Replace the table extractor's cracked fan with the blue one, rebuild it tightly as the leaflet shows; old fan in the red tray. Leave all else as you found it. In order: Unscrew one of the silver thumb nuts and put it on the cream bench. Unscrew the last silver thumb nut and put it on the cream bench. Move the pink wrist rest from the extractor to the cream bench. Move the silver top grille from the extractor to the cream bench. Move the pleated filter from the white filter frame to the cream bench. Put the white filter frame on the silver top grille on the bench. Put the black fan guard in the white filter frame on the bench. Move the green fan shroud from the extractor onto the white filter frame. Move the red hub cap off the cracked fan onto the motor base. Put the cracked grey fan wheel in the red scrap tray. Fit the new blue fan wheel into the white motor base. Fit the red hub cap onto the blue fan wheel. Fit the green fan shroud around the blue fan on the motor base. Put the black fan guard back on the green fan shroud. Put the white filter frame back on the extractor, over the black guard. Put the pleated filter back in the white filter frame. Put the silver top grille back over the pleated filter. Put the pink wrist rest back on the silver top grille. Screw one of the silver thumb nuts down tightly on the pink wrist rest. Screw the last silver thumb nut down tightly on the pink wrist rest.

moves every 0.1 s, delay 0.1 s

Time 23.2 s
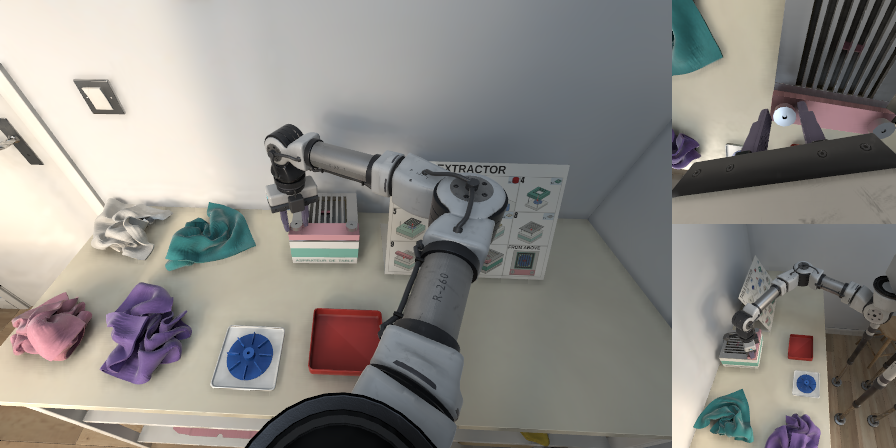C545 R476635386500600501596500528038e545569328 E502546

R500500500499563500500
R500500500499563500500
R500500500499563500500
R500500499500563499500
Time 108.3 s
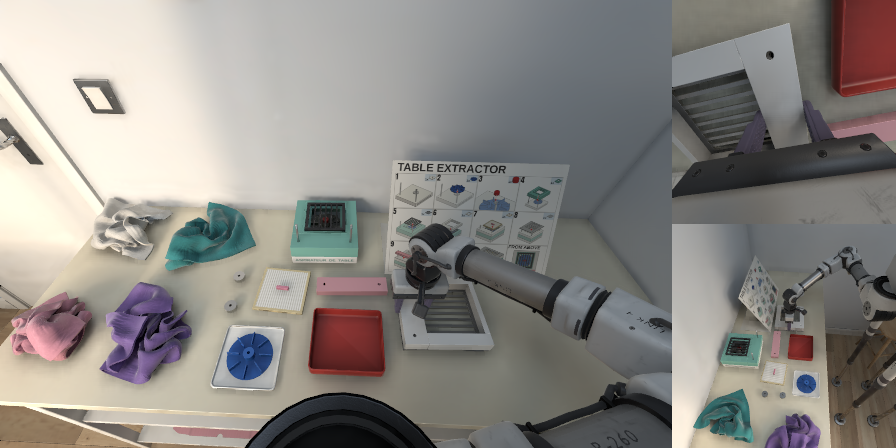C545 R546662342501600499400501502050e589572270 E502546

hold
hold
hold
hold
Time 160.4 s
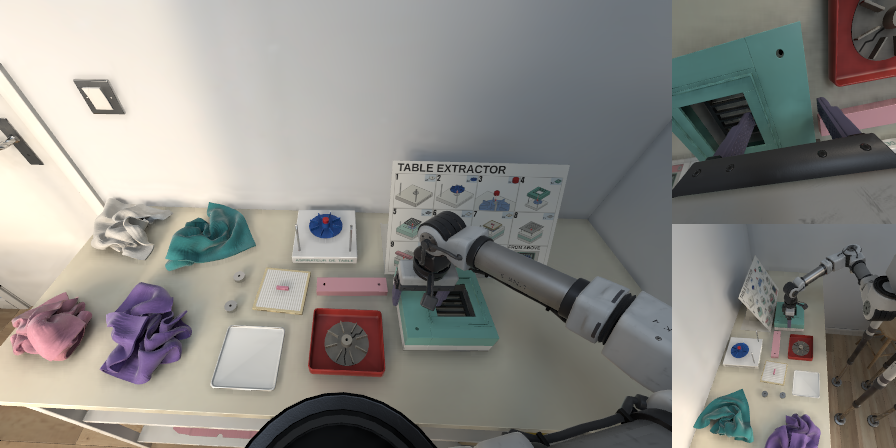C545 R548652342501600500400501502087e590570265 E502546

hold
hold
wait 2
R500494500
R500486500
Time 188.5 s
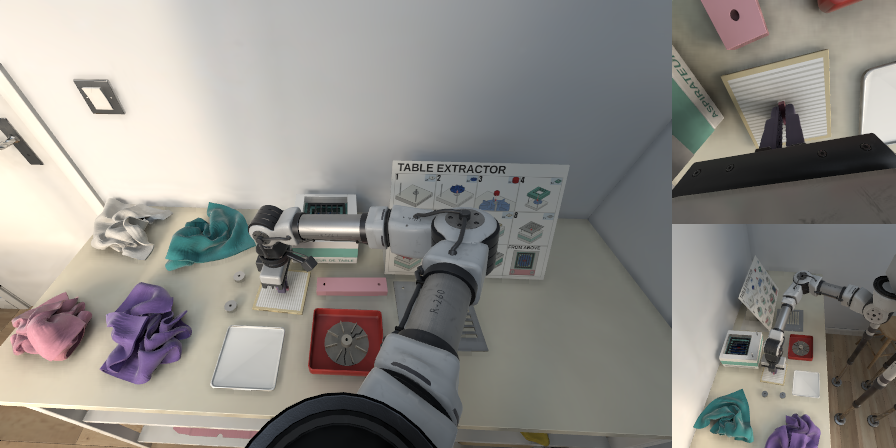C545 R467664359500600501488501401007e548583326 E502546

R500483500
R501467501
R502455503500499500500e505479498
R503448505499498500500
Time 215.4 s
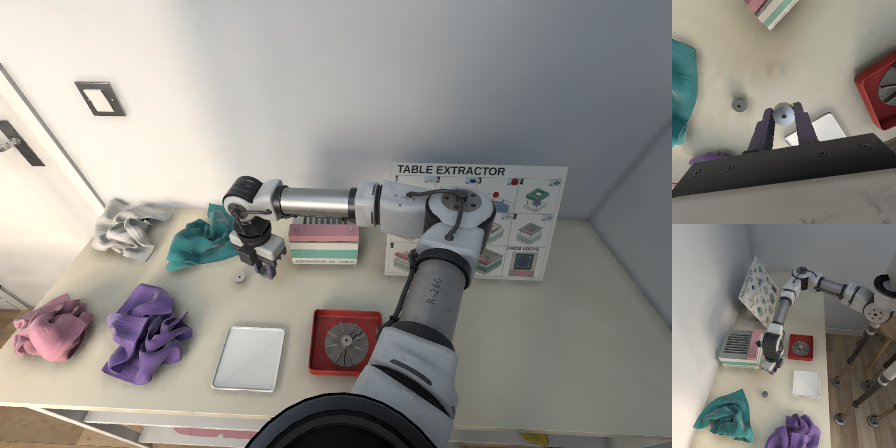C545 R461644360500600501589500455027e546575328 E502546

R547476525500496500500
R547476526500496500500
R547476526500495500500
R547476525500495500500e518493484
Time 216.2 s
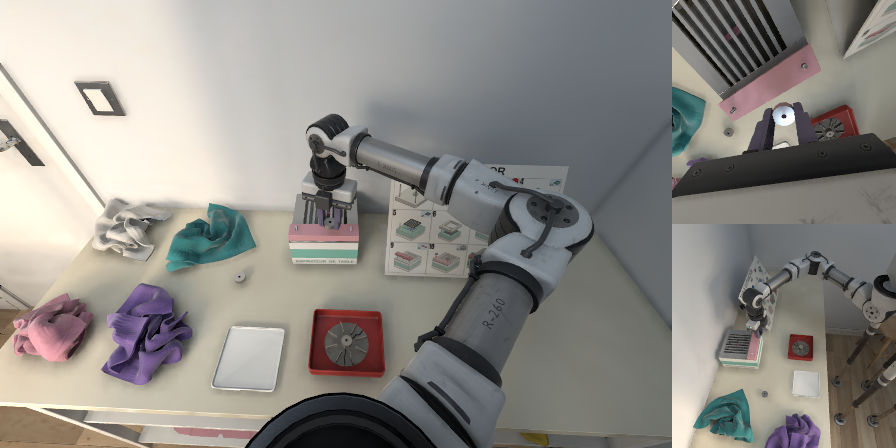C545 R503624381500600500595500468027e564565314 E502546

R524498513
R511502506
hold
R500500500
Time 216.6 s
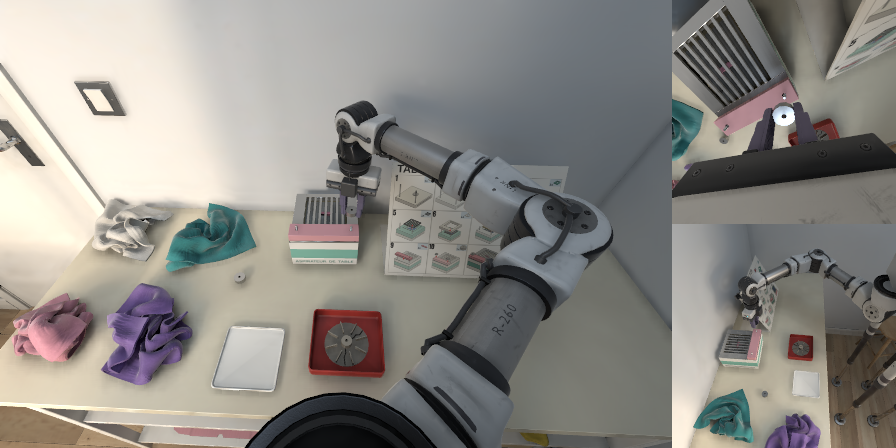C545 R511622385500600501595500469027e565566313 E502546

hold
R500501500
R500509500
R500518500
R500524501
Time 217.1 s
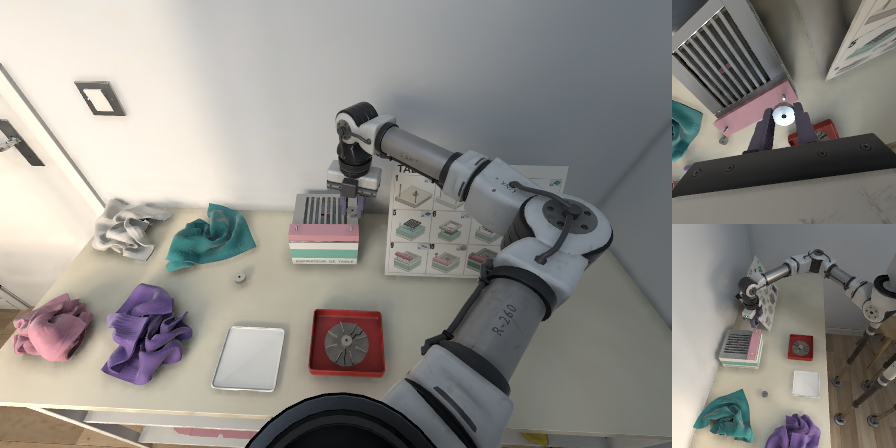C545 R511624385501600501595500469027e565566313 E502546

R499523501
R500518500
R500512500
R500509500
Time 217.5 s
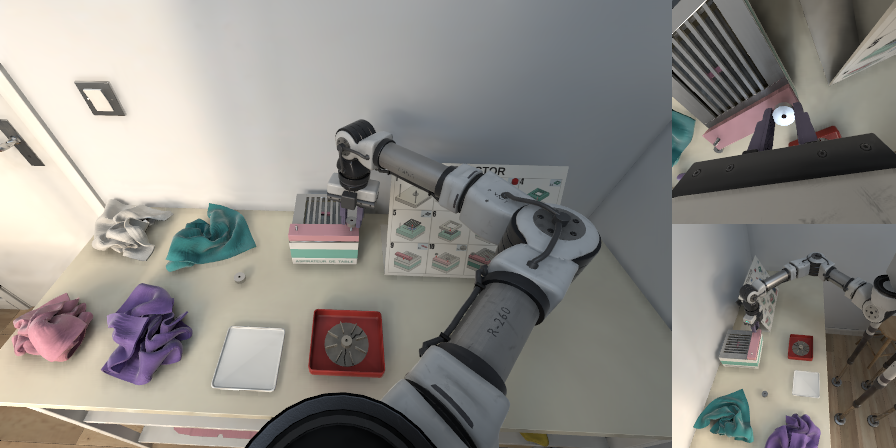C545 R511633385501600501595500469027e565571313 E502546

R500508500
hold
R500502500
hold
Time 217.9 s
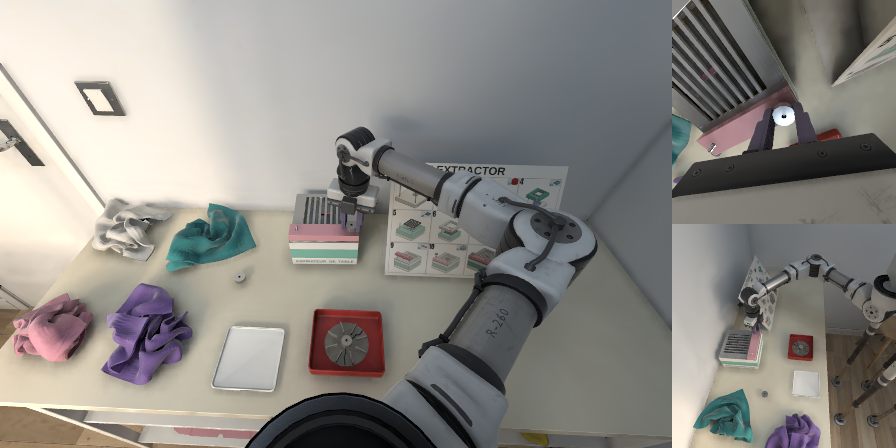C545 R511635385501600501595500469027e565572313 E502546

hold
R500501501500514500500
R500501501500529500500
R500501501500545500500
R500501501500556500500
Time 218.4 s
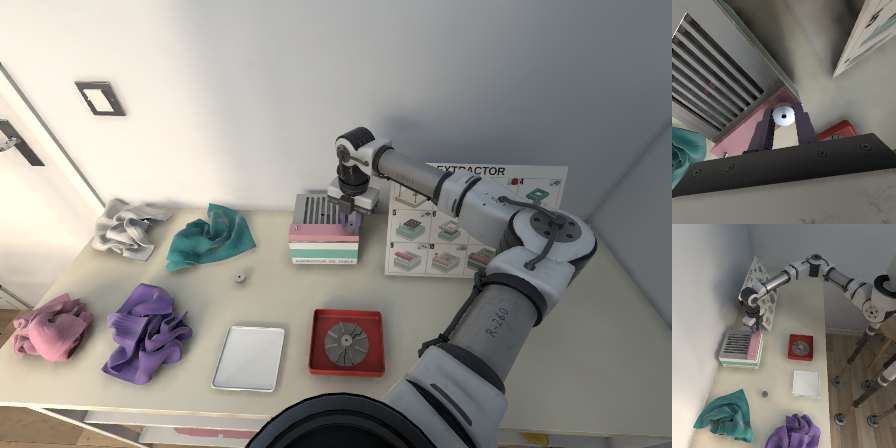C545 R511635386501600501584500446027e565572313 E502546

R500501500500562500500
R500501501500563500500
R500501501500563500500e500501500
R500501501500563500500
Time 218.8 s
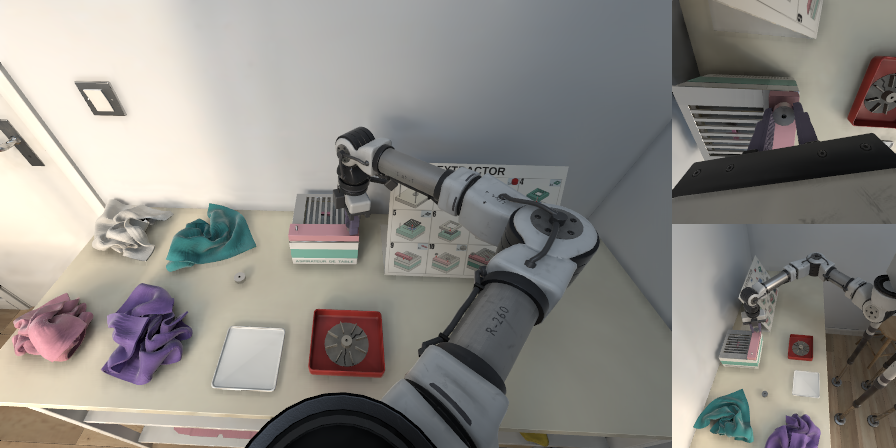C545 R511635385501600501514501401027e565570313 E502546

R500501501500564500500
R500501501500564500500
R500501501500563500500
R500501501500563500500
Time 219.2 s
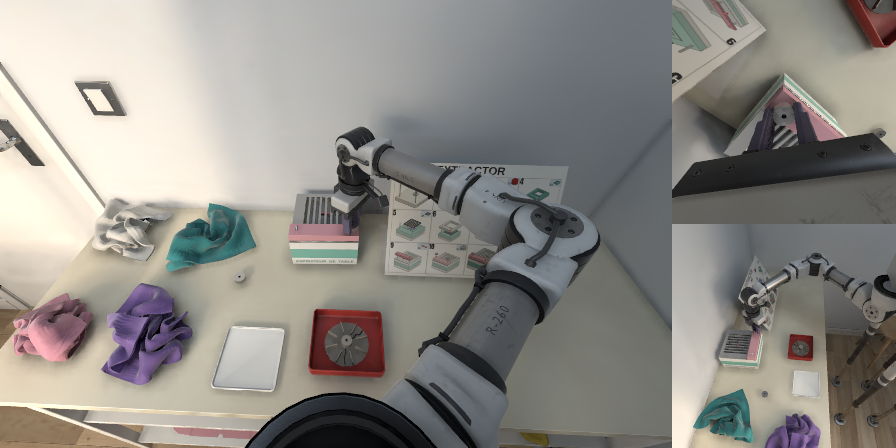C545 R511635386501600501431501427027e565570313 E502546

R500501501500563500500
R500501501500563500500
R500501501500563500500e500500500
R500501501500563500500
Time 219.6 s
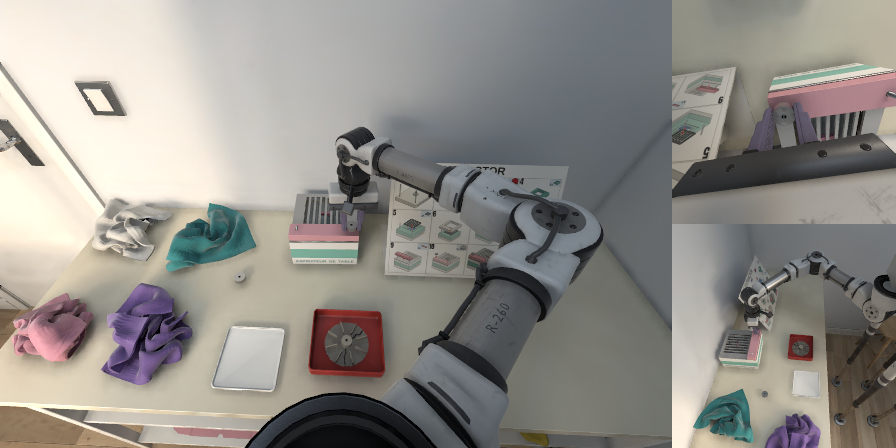C545 R511635385501600501400501507027e565568313 E502546

R500501501500563500500
R500501501500563500500
R500501500500563500500
R500501500499563500500
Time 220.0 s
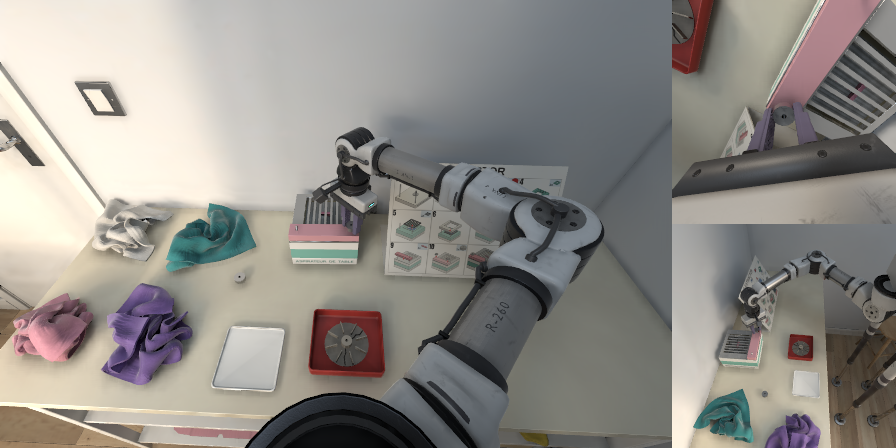C545 R511636385501600501452500588027e565566313 E502546

R500501500499563500500
R500501500500561500500
R500501500500552500500
R500501500499540500511e499500501
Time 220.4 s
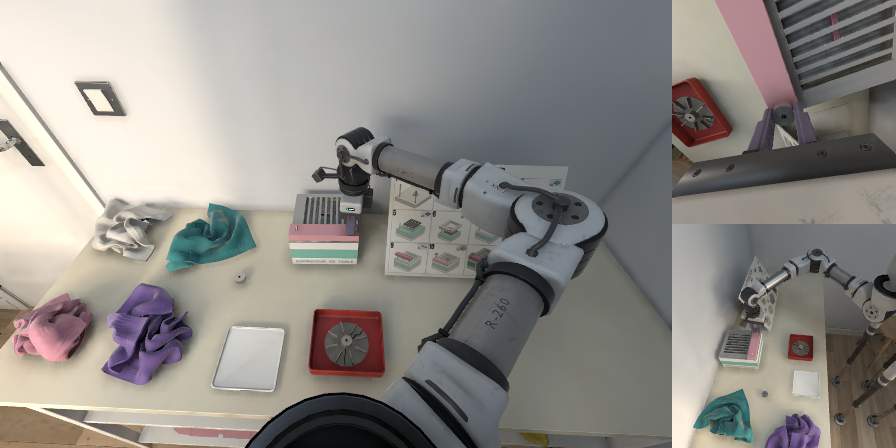C545 R511636386501600501524499597027e564564313 E502546

R500501500499524500500
R500501500500510500500
R500501500500503500500
hold
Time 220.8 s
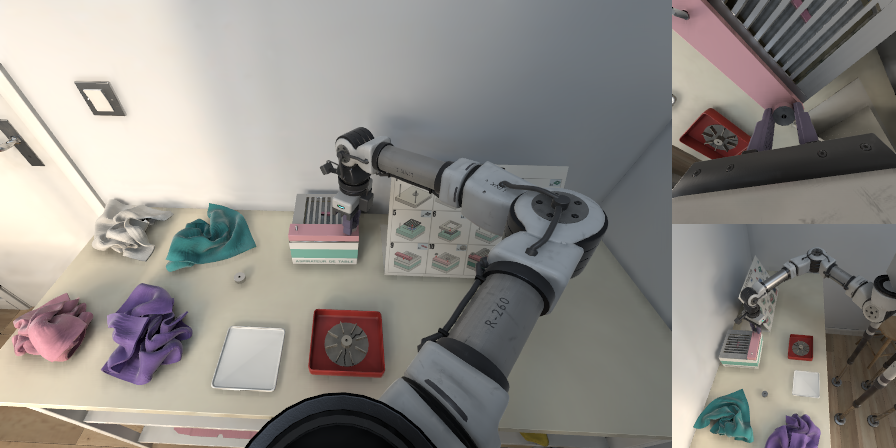C545 R511636385501600501552499586035e564564313 E502546

hold
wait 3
R500500500500483500500
R500500500500465500500
R500500500500450500500
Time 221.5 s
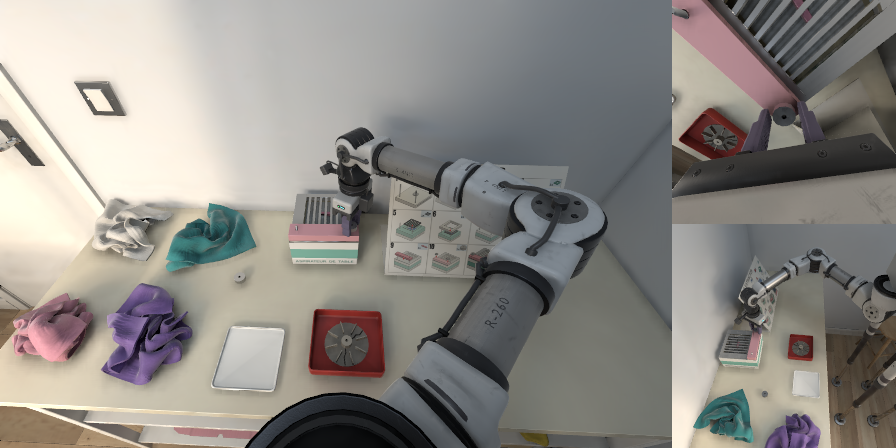C545 R511636385501600501546499589038e564564313 E502546

R500500500500442500500
R500500500500438501500
R500500500500437501500
R500500501500437500500
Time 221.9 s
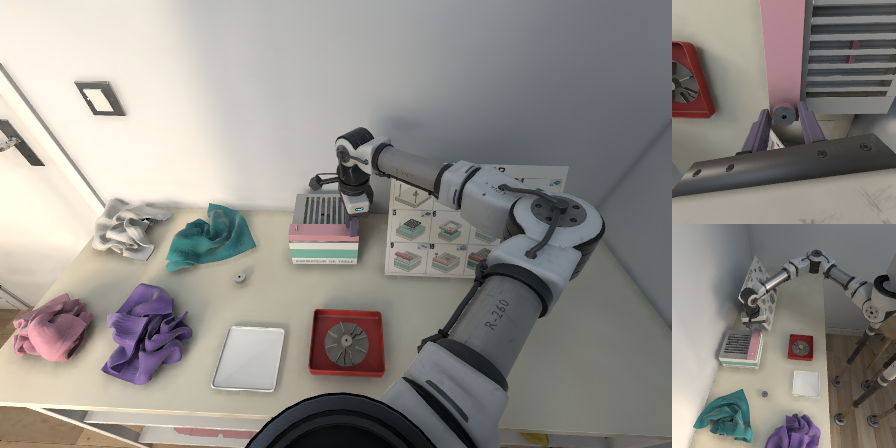C545 R511636385500600500460500592038e565567313 E502546

R500500500501436500500
R500500500500436500500
R500500500500437500500
R500500501500437500500
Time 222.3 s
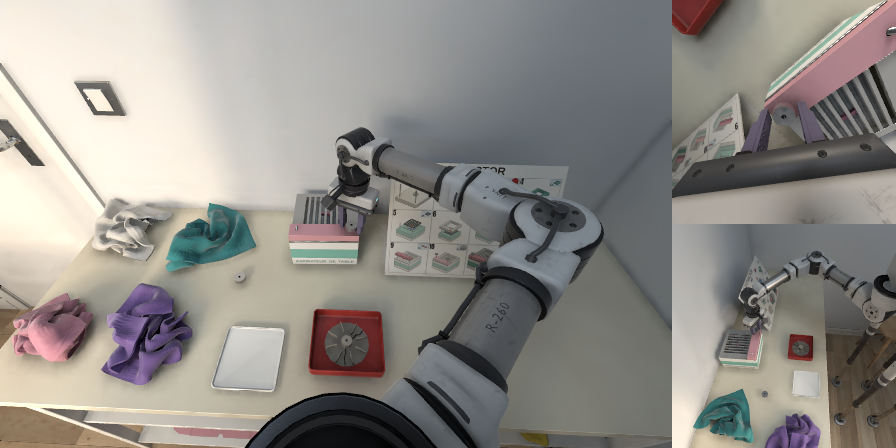C545 R512636385501600500407501537038e565568313 E502546

R500500500500437501500
R500500500500437501500
R500500500500437501500
R500500500500437500500
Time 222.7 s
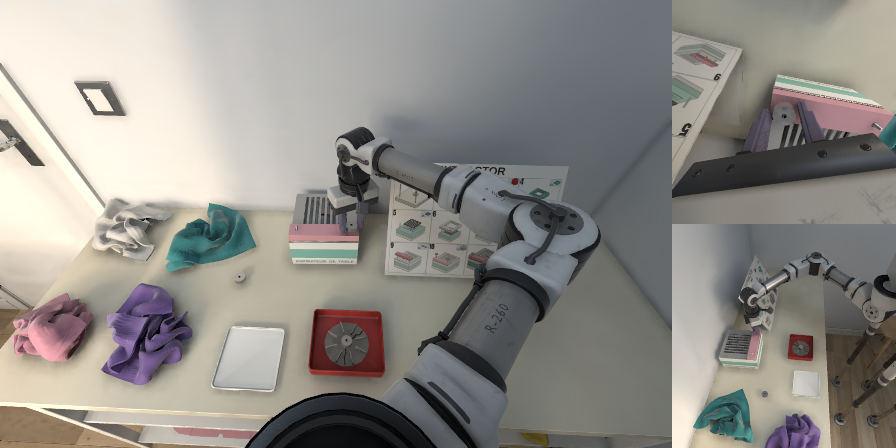C545 R511636386500600500419500442038e565569313 E502546

R500500500501437500500
R500500500501436500500
R500500500500437500500e500507501
R500500500500437500500
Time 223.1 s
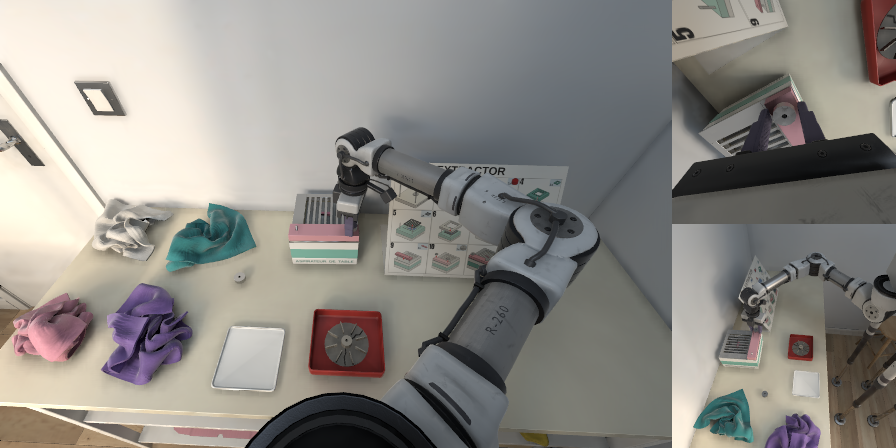C545 R511636386501600501483501401038e565570313 E502546

R500500500500437501500
R500501500500437500500
R500500500500437500500
R500500500500437500500
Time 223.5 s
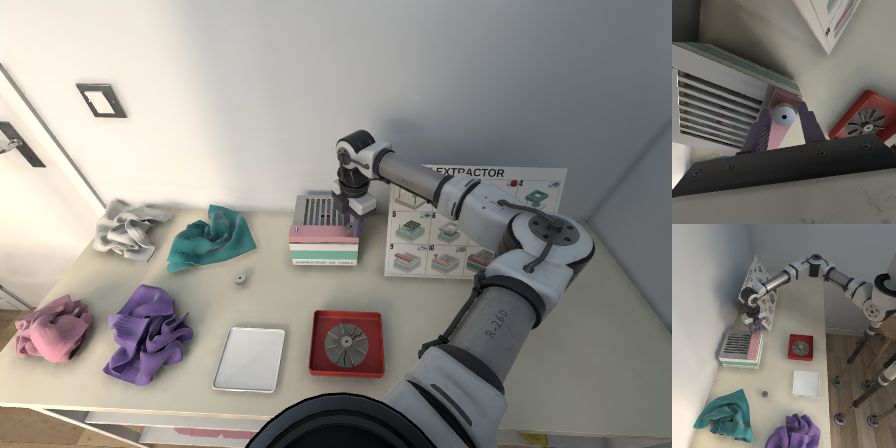C545 R511637386501600501574500433038e565573313 E502546

R500500500500438500500
R500500500500444500500
R500500500500455500479
R500500500500473500500
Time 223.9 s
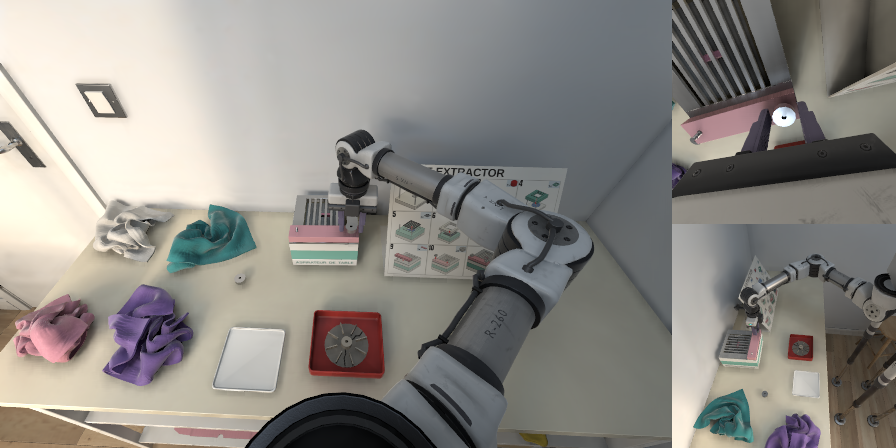C545 R511637386500600501600500500038e565573313 E502546

hold
hold
hold
hold
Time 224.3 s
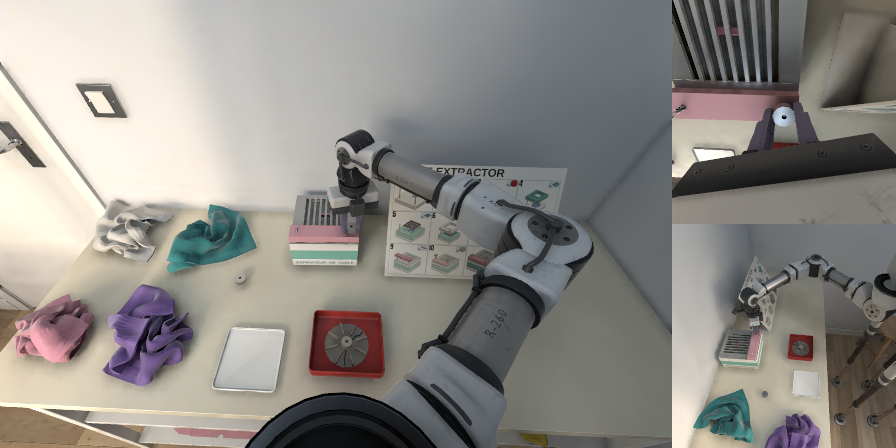C545 R511637386500600501597499524027e565573313 E502546

R500500500500503500490
R500500500500516500500e500503500
R500500500500532500500
R500500500500548500500
R500500500500558500500
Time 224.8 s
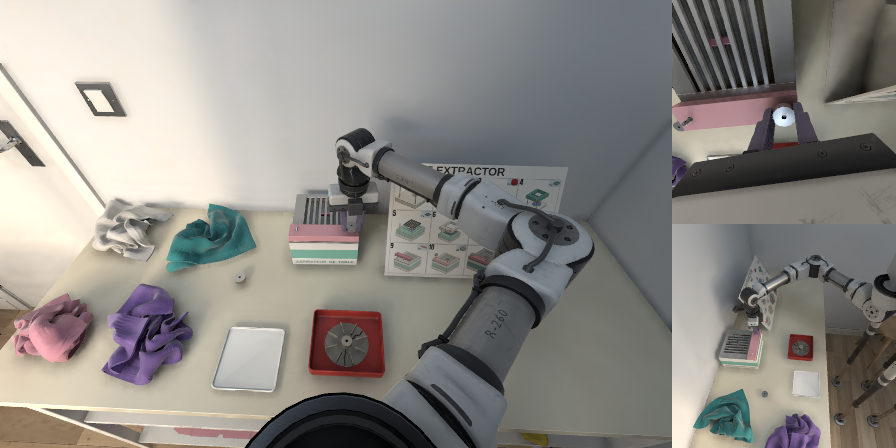C545 R511636386500600501600500494027e565573313 E502546

R500500500499562500500
R500500500499563500500
R500500500500563500500
R499500500500564500500
